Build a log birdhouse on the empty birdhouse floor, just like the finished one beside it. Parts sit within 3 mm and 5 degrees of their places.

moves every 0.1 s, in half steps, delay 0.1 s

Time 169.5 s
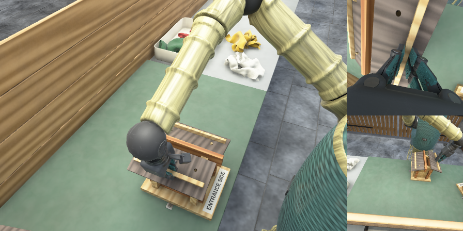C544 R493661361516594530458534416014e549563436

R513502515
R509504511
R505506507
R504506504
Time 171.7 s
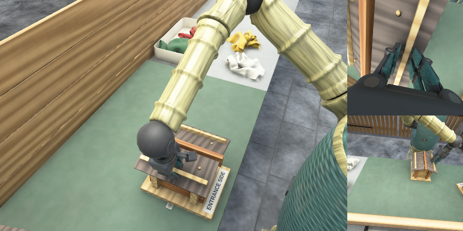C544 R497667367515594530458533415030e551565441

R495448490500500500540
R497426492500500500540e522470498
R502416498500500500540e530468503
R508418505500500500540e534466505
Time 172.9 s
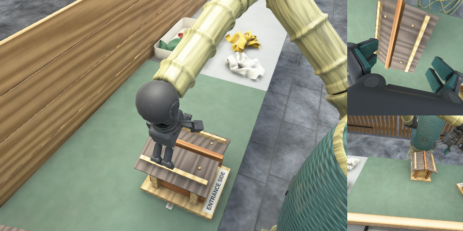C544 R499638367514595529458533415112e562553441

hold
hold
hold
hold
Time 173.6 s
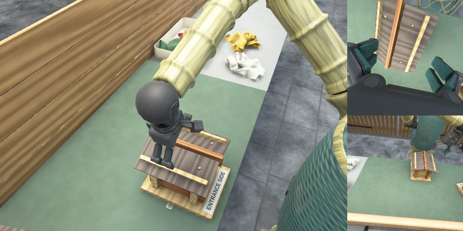C544 R499638367515594529458533415112e562553441

done
